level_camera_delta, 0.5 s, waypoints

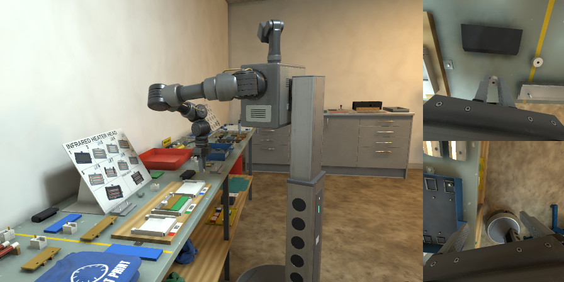R 244 314 1971, 0 100 0, 99 0 13, 110. L -56 415 1445, 1 100 0, 41 -1 91, 20. Base. Camera 461, 0 18 98, 100 2 0

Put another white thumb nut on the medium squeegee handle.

R501500500499500500500 L457439436500438500492 B500500501
